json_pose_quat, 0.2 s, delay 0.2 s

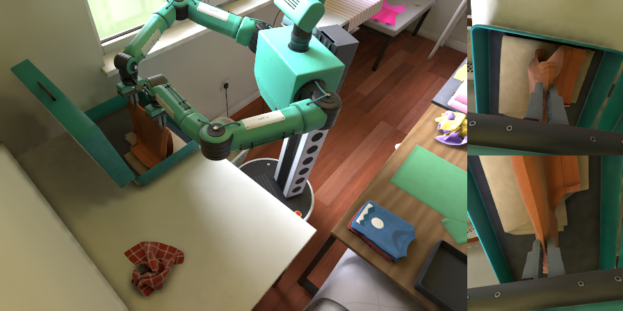R 685 -262 987, 5 3 -100, 91 42 5, 7. L 599 -90 985, 4 2 -100, 91 42 5, 7. Base. Camera 690 845 1896, -27 -58 -77, -93 37 5
{"right": {"position": [0.685, -0.262, 0.987], "rotation": [0.012, 0.537, 0.843, 0.024], "gripper": 0.007}, "left": {"position": [0.599, -0.090, 0.985], "rotation": [0.012, 0.538, 0.843, 0.020], "gripper": 0.007}, "base": [0.000, 0.000, 0.000]}

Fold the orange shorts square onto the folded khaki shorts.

{"right": {"position": [0.687, -0.262, 0.990], "rotation": [0.014, 0.537, 0.843, 0.027], "gripper": 0.006}, "left": {"position": [0.601, -0.089, 0.988], "rotation": [0.013, 0.538, 0.842, 0.024], "gripper": 0.005}}
